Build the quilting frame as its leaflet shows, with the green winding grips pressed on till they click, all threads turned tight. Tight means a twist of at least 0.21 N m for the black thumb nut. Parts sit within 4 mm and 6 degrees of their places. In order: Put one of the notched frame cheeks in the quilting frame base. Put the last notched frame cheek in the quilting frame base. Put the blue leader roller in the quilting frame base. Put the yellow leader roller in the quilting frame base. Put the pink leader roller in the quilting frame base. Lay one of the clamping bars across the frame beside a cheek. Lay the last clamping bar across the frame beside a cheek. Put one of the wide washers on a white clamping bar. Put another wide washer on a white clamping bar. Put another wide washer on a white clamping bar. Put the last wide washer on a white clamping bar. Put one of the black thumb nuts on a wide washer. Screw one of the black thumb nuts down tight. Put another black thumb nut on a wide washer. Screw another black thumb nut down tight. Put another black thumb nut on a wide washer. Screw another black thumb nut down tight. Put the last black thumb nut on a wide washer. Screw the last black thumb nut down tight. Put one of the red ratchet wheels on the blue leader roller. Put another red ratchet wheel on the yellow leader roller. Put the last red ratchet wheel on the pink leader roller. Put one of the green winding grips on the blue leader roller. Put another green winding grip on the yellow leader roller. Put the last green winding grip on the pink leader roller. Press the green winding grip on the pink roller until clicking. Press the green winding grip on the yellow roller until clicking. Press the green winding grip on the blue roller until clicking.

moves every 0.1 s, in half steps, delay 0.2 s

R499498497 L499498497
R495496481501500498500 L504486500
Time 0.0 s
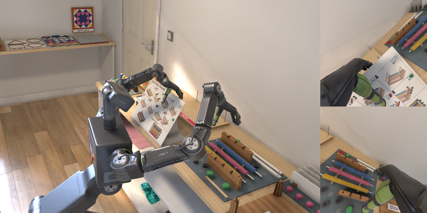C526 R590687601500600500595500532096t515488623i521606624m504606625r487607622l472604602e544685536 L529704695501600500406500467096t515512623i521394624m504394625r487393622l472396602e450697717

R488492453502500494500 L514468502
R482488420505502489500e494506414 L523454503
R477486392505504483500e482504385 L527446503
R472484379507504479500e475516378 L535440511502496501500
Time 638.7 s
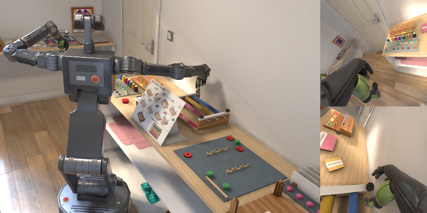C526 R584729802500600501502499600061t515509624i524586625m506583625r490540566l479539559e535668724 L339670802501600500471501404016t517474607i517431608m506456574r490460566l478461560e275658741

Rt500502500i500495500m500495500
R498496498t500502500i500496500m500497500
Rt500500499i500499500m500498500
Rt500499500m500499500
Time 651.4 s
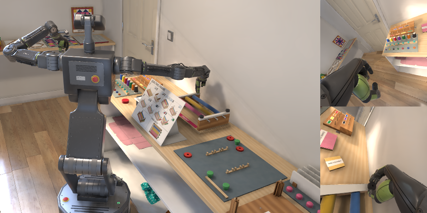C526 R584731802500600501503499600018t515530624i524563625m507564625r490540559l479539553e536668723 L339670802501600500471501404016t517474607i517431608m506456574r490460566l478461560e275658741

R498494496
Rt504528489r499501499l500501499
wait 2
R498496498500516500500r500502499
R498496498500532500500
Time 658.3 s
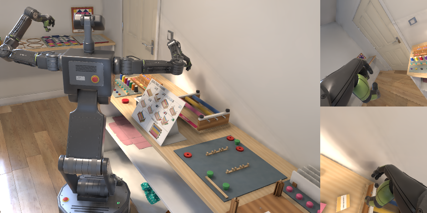C526 R553696817500600500593500538059t515510624i524584626m506584625r490540566l479539560e534662731 L316633812512591540474542413016t517474607i517431608m506456574r490460566l478461560e272655732

hold
hold
R500500500 L498500498
L496498498
R500500498 L498498498
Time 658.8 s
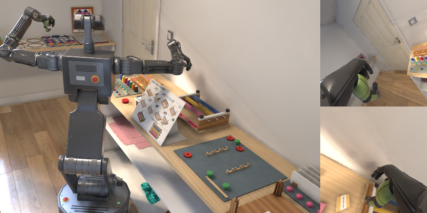C526 R553696817500600500593500538059t515510624i524584626m506584625r490540566l479539560e534662731 L316633812512591540474542413016t517474607i517431608m506456574r490460566l478461560e272655731

hold
hold
hold
B496497498
L498498498 B486490492
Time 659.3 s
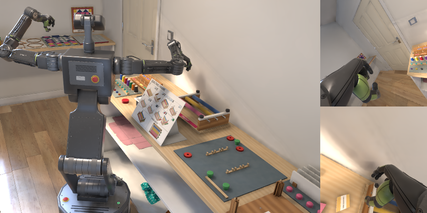C526 R554696817500600500593500538059t515510624i524584626m506584625r490540566l479539560e534662731 L316633812512591540474542413016t517474607i517431608m506456574r490460566l478461560e272655731

B473481485
B463473480
B456468476
B453466474
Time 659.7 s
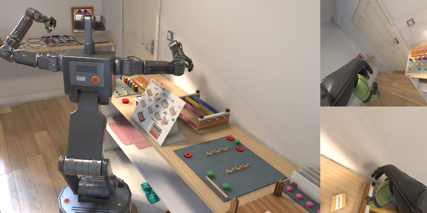C526 R561696806501600499594499535059t515510624i524584626m506584625r490540566l479539560e543662715 L323634809514591539472542414016t517474607i517431608m506456574r490460566l478461560e280655726

B455467475
B461472479
B470479484
B482487490
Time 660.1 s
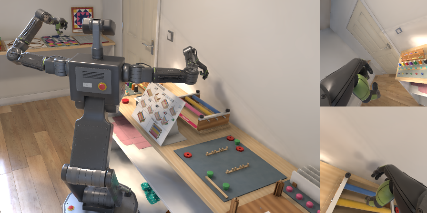C526 R584696770500600501596500528059t515510624i524584626m506584625r490540566l479539560e556662686 L347632791516591539465542416016t517474607i517431608m506456574r490460566l478461560e296655715

B493494495
B493493495
B483484489
B471474482
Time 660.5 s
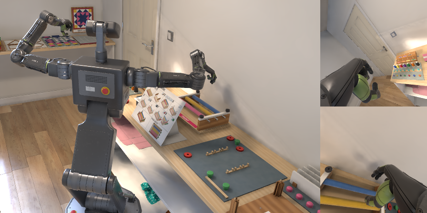C526 R590696759500600501597500525059t515510624i524584626m506584625r490540566l479539560e560662677 L354633786517591539463542417016t517474607i517431608m506456574r490460566l478461560e300655712

B462466477
B457462475
B456461475
B460464476
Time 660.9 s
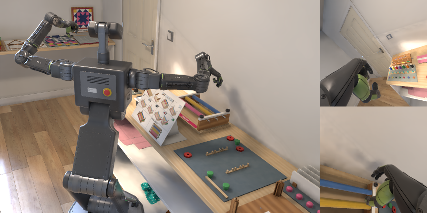C526 R605696735500600500598500520059t515510624i524584626m506584625r490540566l479539560e571662649 L370633775520591537458542420016t517474607i517431608m506456574r490460566l478461560e314655703

B468471480
B477480486
B488490493
B494494496
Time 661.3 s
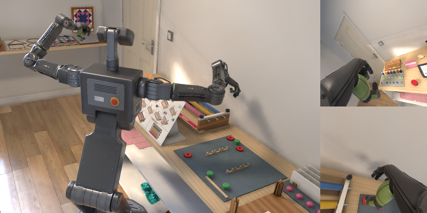C526 R621696703500600501599500513059t515510624i524584626m506584625r490540566l479539560e580662625 L390632759522591536453542423016t517474607i517431608m506456574r490460566l478461560e327655692

B491489493
B481477486
B471466479
B464459475
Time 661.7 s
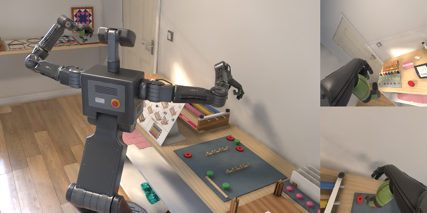C526 R623696697501600499599499511059t515510624i524584626m506584625r490540566l479539560e584662616 L393634758523591535452542423016t517474607i517431608m506456574r490460566l478461560e333655690

B461456474
B462457475
B467463477
B474471482
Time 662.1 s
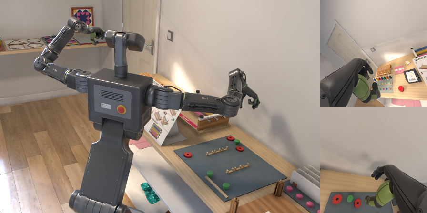C526 R643696660500600501600500503059t515510624i524584626m506584625r490540566l479539560e595662583 L418632737525591534445543428016t517474607i517431608m506456574r490460566l478461560e350655677

B484481488
B494492495
hold
hold
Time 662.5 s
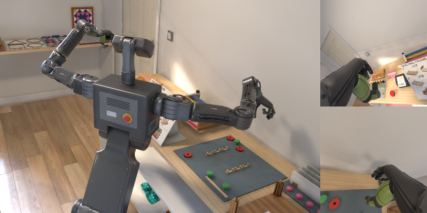C526 R651696638500600501600500499059t515510624i524584626m506584625r490540566l479539560e600662568 L431632727527591533442542430016t517474607i517431608m506456574r490460566l478461560e358655670

hold
hold
hold
hold
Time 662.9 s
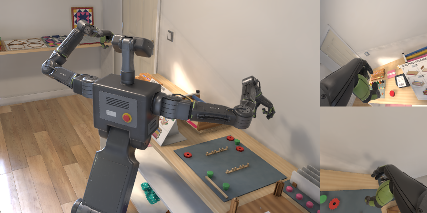C526 R651696641500600500600500499059t515510624i524584626m506584625r490540566l479539560e600662569 L430633729527591532442542430016t517474607i517431608m506456574r490460566l478461560e358655671

hold
hold
hold
R497498499
